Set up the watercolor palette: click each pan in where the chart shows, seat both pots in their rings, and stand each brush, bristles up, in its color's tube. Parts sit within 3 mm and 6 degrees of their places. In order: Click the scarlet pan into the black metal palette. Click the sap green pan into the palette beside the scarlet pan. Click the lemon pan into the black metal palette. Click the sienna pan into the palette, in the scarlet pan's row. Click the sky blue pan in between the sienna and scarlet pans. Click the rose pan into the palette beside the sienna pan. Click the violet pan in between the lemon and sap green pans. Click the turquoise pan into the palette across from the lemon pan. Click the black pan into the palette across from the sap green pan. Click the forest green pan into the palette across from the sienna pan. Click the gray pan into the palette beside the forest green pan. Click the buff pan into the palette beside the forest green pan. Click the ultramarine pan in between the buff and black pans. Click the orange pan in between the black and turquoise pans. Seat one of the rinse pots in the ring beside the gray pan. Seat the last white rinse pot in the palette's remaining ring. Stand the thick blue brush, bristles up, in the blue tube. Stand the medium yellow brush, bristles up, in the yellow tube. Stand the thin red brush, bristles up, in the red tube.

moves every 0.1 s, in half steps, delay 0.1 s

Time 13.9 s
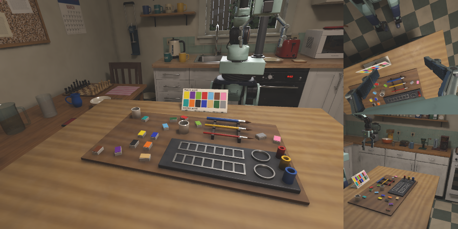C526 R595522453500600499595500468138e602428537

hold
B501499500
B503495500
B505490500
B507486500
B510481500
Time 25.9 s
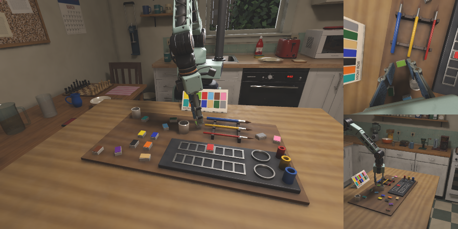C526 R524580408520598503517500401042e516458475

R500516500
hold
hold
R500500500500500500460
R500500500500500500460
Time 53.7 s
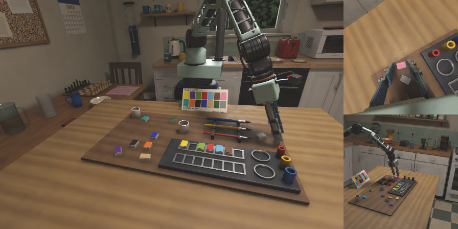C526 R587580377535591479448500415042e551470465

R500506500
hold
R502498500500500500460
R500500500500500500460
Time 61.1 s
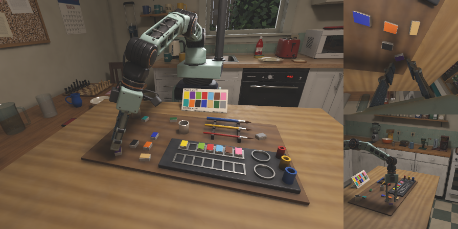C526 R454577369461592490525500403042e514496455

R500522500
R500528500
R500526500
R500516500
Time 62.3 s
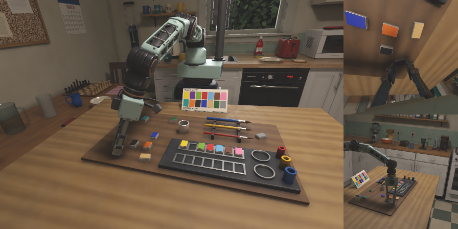C526 R454582369461592490525500403031e514500455

R523470497500470500500
R539468498500456500500
R547478500500446500500
R549486499500440500500
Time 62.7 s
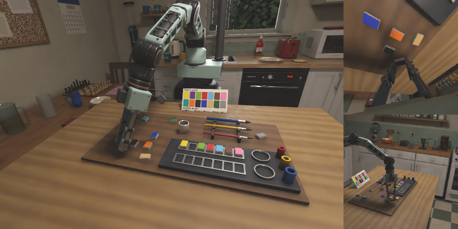C526 R460577368464591480550500413031e517487457

R549490499500438498500
R549490499500436498500
R550490497500438498500
R550492497500440498500
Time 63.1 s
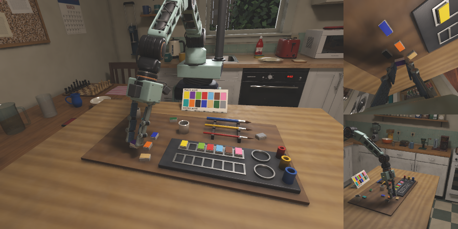C526 R471575368477591466584501445031e514473465

R551494499500438498500
R549492499500438498500
R549492499500436498500
R549492499500438498500
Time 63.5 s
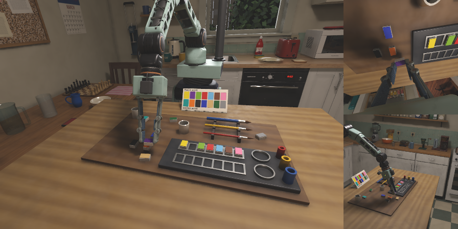C526 R482573367495591459599501488031e505469471

R549492499500438498500
R551494499500438498500
R549494499500438498500
R549494500500438500500
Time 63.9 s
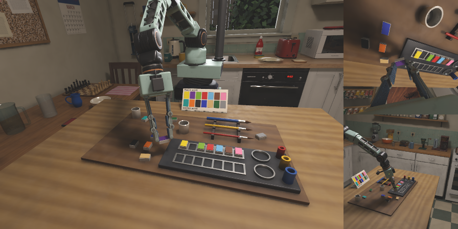C526 R493571367514591462594500535031e495472474

R549494500500438500500
R551494499500438498500
R549498499500438498500
R549502500498440500500
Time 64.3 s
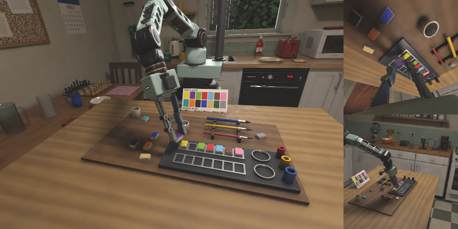C526 R503570367530591473568500573031e491480471

R547506500498442500500
R539516500500452500500
R529528500500464500500
R514520501500482500500
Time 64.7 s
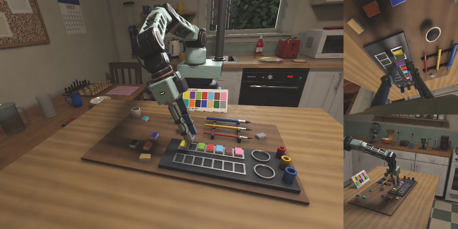C526 R513572368538591486534500594031e495492464

R504506501
hold
hold
R498510498500500500500
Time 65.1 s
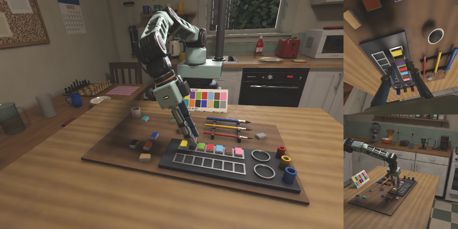C526 R514574368539591488530500596031e497495462

R498520498
R500522498
R500516498
R500512500
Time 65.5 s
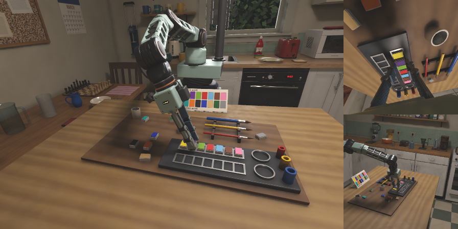C526 R514578367539591488530500596031e497497462

R500516500
R500528500
R500544500
R500548500
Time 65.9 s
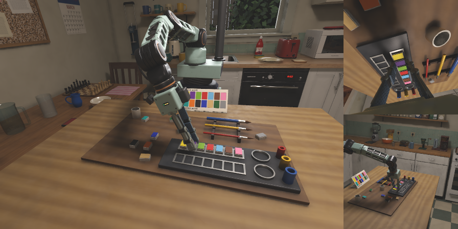C526 R514579367539591487530501595031e497498461

R500542500
R500522498
R500500498
R500496498
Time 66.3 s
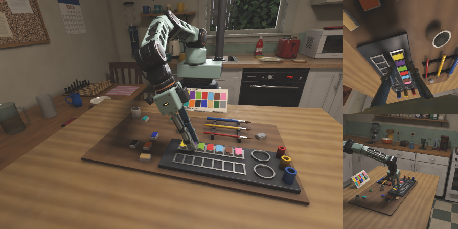C526 R514579367539591487530501596031e497499461

hold
hold
R498496500502500498511
hold
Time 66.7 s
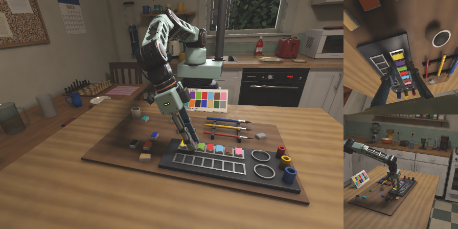C526 R514579367538592487530501595031e497497462

hold
R502500500
R496486507500506500500e485480513
R486462519500516502500e466444535
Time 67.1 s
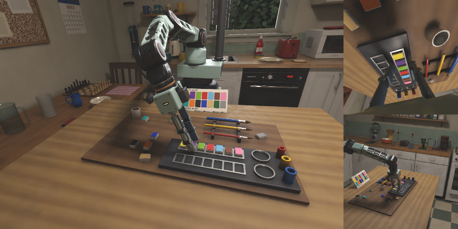C526 R514578367539591488530500595042e497498461

R467452538501532504497e459410557
R452464559501550504500e459388575
R443482574503560503495
R440492579503564503500
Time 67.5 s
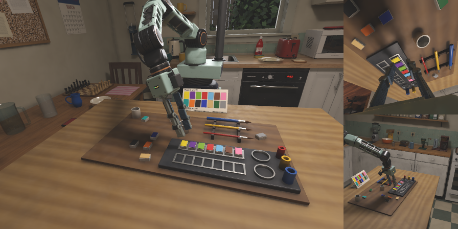C526 R506570377531592478557501582037e489480473

R442498577505564503500
R442500579507564504500
R442498577508562502496
R443498575506562501500
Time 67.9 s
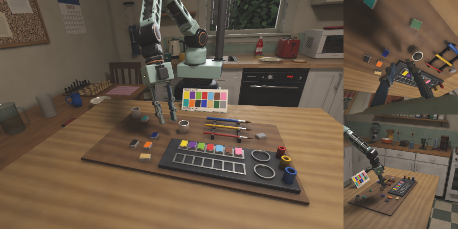C526 R493569394516594469588501547035e489460488

R443500575506564501500
R442498577508564502500
R443498575508562500495
R441502575508564500500
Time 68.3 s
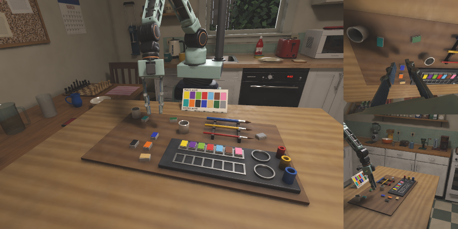C526 R480569410500595468600500500031e497448497

R446508568506556499500
R459514555506544501500
R474516535504530501500
R489508514
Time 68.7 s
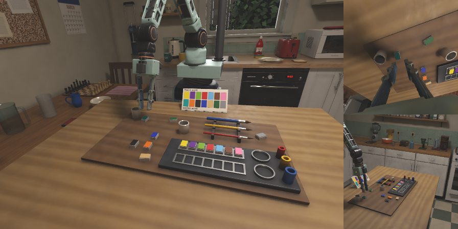C526 R469571424490596474593500462028e504444499

hold
R500500500502500500500
hold
hold
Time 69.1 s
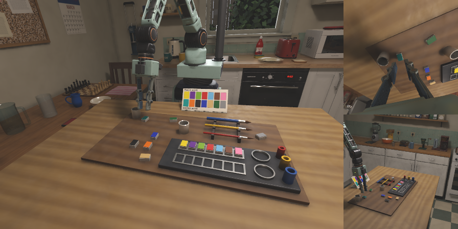C526 R468572424489596475591500460028e504444499

R498532498
R497560497
R497558497
R500532498
